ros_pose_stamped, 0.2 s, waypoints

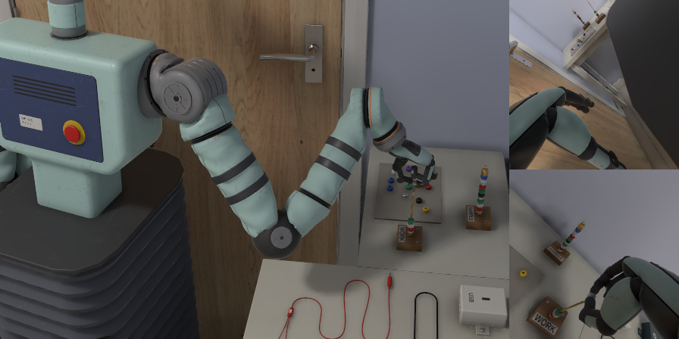R 242 -607 141, 1 0 -100, 20 -98 0, 1, tips 15 29 90, 16 47 91, 6 37 54. L 248 60 81, 0 0 -100, -42 91 0, 81, tips 13 10 103, 18 -89 104, 3 -90 105. Base. Camera -1062 -901 1102, 74 36 -57, 42 -91 -4
right_pose: {position: {x: 0.2415, y: -0.6069, z: 0.1413}, orientation: {x: 0.995, y: 0.099, z: 0.004, w: 0.001}}
right_gripper: {position: 0.0008}
right_thumb: {thumb_x: 0.0150, thumb_y: 0.0287, thumb_z: 0.0899}
right_index: {index_x: 0.0157, index_y: 0.0472, index_z: 0.0911}
right_middle: {middle_x: 0.0057, middle_y: 0.0369, middle_z: 0.0535}
left_pose: {position: {x: 0.2485, y: 0.0601, z: 0.0814}, orientation: {x: 0.215, y: -0.977, z: 0.000, w: 0.001}}
left_gripper: {position: 0.0806}
left_thumb: {thumb_x: 0.0128, thumb_y: 0.0104, thumb_z: 0.1033}
left_index: {index_x: 0.0178, index_y: -0.0891, index_z: 0.1043}
left_middle: {middle_x: 0.0034, middle_y: -0.0895, middle_z: 0.1052}
base: {forward: 0.0000, left: 0.0000, turn_left: 0.000}

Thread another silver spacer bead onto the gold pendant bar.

right_pose: {position: {x: 0.2379, y: -0.6078, z: 0.1404}, orientation: {x: 0.995, y: 0.098, z: 0.001, w: -0.001}}
right_gripper: {position: 0.0000}
right_thumb: {thumb_x: 0.0157, thumb_y: 0.0338, thumb_z: 0.0873}
right_index: {index_x: 0.0166, index_y: 0.0423, index_z: 0.0886}
right_middle: {middle_x: 0.0057, middle_y: 0.0370, middle_z: 0.0534}
left_pose: {position: {x: 0.2488, y: 0.0602, z: 0.0813}, orientation: {x: 0.215, y: -0.977, z: 0.001, w: 0.000}}
left_thumb: {thumb_x: 0.0127, thumb_y: 0.0103, thumb_z: 0.1033}
base: {forward: 0.0001, left: 0.0000, turn_left: 0.000}
